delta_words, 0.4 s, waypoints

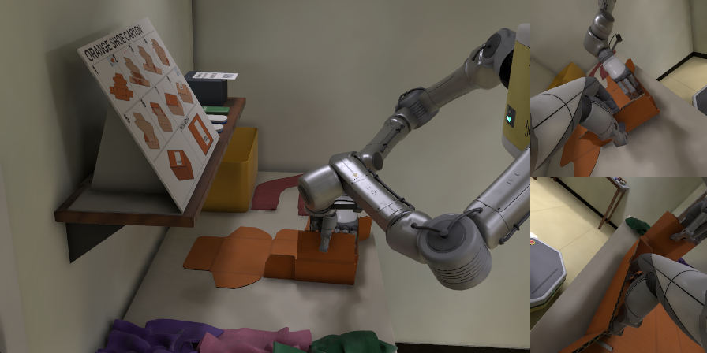R 227 786 1523, -2 100 -2, -10 -2 -100, 99, tips 9 -6 133, 25 109 136, 7 109 135, -11 109 131. L 150 679 1354, 1 100 9, -14 9 -99, 0, tips 17 -32 123, 21 -46 120, 7 -48 68, -11 -47 60. Base. Camera 803, 0 35 94, 100 -1 0

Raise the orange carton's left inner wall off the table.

R right 3 down 19 away 2 tipaway 2 tipright 1 open 2t501504501i500500500m498511501r500501500 L right 3 up 14 away 33 tipnear 3t501482493i503513490m500500500r500501500 B500500500
